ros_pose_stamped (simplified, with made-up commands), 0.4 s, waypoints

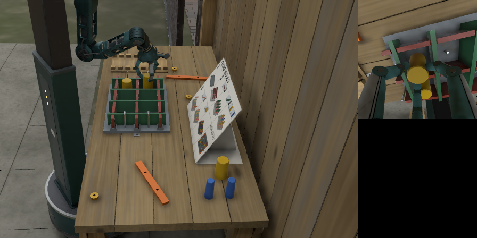R 282 -132 116, 0 0 -100, -96 -28 -1, 40, tips 0 -28 152, 25 15 152, -24 14 152. Base. Camera -591 -1558 1054, 49 65 -58, 82 -58 5
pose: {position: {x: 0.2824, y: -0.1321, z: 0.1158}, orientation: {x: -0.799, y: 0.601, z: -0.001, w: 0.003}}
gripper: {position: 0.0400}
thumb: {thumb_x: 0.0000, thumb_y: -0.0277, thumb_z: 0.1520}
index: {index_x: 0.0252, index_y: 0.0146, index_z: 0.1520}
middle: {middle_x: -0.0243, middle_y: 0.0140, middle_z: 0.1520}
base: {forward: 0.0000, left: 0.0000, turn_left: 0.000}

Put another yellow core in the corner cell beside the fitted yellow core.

pose: {position: {x: 0.2824, y: -0.1315, z: 0.1065}, orientation: {x: -0.799, y: 0.601, z: -0.001, w: 0.003}}
gripper: {position: 0.0254}
thumb: {thumb_x: 0.0000, thumb_y: -0.0030, thumb_z: 0.1400}
index: {index_x: -0.0041, index_y: -0.0030, index_z: 0.1347}
middle: {middle_x: 0.0056, middle_y: -0.0029, middle_z: 0.1350}
